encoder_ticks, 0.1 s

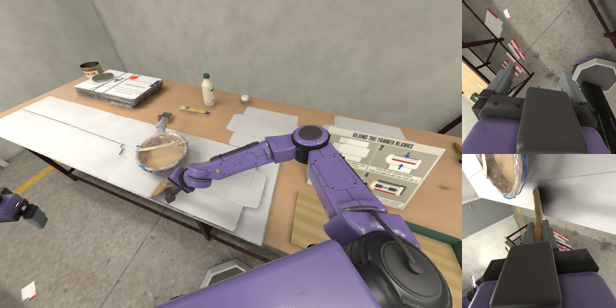R joints 87 21 74 106 33 46 -47, 491 115 987, 43 58 -69, -43 -55 -72, 17. L joints 137 92 53 116 -55 -136 69, 406 495 1109, 2 34 -94, -5 -94 -34, 94. Torso joints 832. Base. Head -17 50. Camera 124 -22 1544, 62 -19 -76, -29 -96 0
3039,2288,2891,3250,2426,2572,1516,17,3611,3098,2654,3371,1425,498,2829,94,832,0,0,2048,1856,2616

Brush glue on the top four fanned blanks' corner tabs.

3036,2259,2893,3209,2444,2561,1506,0,3610,3097,2653,3370,1424,500,2827,94,832,0,0,2048,1856,2616
